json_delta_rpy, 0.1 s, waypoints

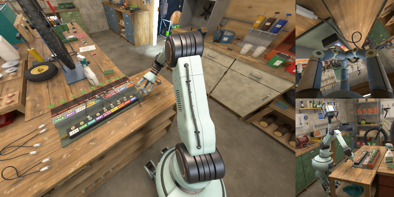R 451 -91 985, -9 74 -67, -56 52 65, 1, tips 0 -7 129, 9 4 132, -9 3 132. Base. Camera 34 165 1511, 50 -37 -78, -60 -80 0

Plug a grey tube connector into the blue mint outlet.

{"arm": {"position": {"x": 32.9, "y": 29.4, "z": -0.2}, "rotation": {"roll": -0.2, "pitch": 5.7, "yaw": 12.2}, "grip": 0.00, "thumb": {"thumb_x": 0.0, "thumb_y": 5.4, "thumb_z": -3.3}, "index": {"index_x": -13.4, "index_y": -6.3, "index_z": -11.2}, "middle": {"middle_x": 13.4, "middle_y": -5.9, "middle_z": -11.1}}}
